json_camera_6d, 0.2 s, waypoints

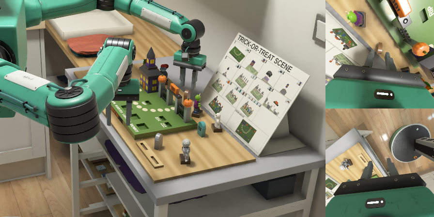R -124 34 1528, -4 89 46, -100 0 -9, 42. L 93 -88 2005, -5 89 45, -90 -24 36, 32. Base. Camera 1709, 5 -89 -45
{"right": {"position": [-0.124, 0.034, 1.528], "rotation": [0.083, 0.458, -0.885, -0.996, 0.000, -0.094], "gripper": 0.042}, "left": {"position": [0.093, -0.088, 2.005], "rotation": [-0.429, 0.391, -0.814, -0.902, -0.237, 0.361], "gripper": 0.032}, "base": [0.000, 0.000, 0.000]}

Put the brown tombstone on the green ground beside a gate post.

{"right": {"position": [-0.124, 0.034, 1.528], "rotation": [0.083, 0.459, -0.884, -0.996, -0.001, -0.094], "gripper": 0.042}, "left": {"position": [0.093, -0.087, 2.006], "rotation": [-0.436, 0.389, -0.811, -0.898, -0.241, 0.368], "gripper": 0.032}, "base": [0.000, 0.000, 0.000]}
